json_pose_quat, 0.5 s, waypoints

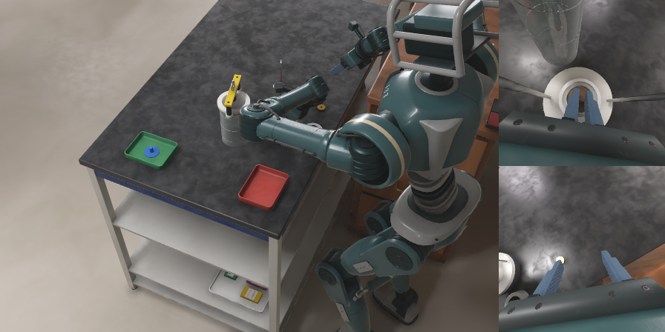R 458 -232 114, 58 0 -81, 0 -100 0, 71. L 490 56 53, 54 23 -81, 40 -92 0, 11. Base. Camera -422 1081 1415, 47 -46 -76, -72 -69 -3
{"right": {"position": [0.458, -0.232, 0.114], "rotation": [0.001, -0.952, 0.002, -0.306], "gripper": 0.071}, "left": {"position": [0.490, 0.056, 0.053], "rotation": [0.061, -0.930, -0.193, -0.305], "gripper": 0.011}, "base": [0.000, 0.000, 0.000]}

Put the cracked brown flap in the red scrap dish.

{"left": {"position": [0.490, 0.056, 0.063], "rotation": [0.062, -0.929, -0.197, -0.306], "gripper": 0.000}}
